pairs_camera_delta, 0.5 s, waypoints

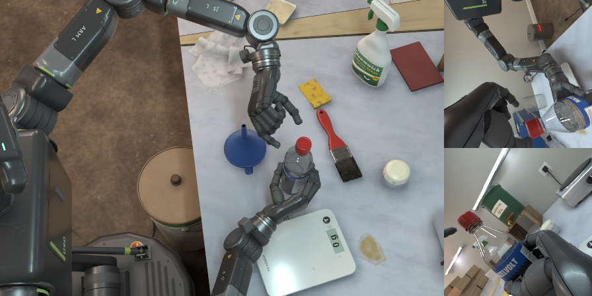R 172 49 1225, 13 -92 38, 97 4 -23, 56, tips 16 17 124, 20 89 126, 3 86 125, -14 84 122, -27 85 110. L 138 -37 1102, 66 73 18, 67 -68 30, 38, tips 15 -10 124, 15 -83 126, 6 -44 74, -10 -40 66, -21 -39 60. Camera 1231, -7 -46 -89

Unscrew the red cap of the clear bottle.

R: position x=+0 y=+0 z=+0 rotation rx=+0.0 ry=-0.1 rz=+0.1 grip=+5 thumb thumb_x=-1 thumb_y=-2 thumb_z=-1 index index_x=+0 index_y=+2 index_z=+0 middle middle_x=+0 middle_y=+3 middle_z=+0 ring ring_x=+0 ring_y=+2 ring_z=+0 little little_x=+0 little_y=+3 little_z=-1 | L: position x=+0 y=+0 z=+0 rotation rx=+0.0 ry=-0.1 rz=-0.1 grip=+1 thumb thumb_x=+0 thumb_y=+0 thumb_z=+0 index index_x=+0 index_y=+0 index_z=+0 middle middle_x=+0 middle_y=+0 middle_z=+0 ring ring_x=+0 ring_y=+0 ring_z=+0 little little_x=+0 little_y=+0 little_z=+0
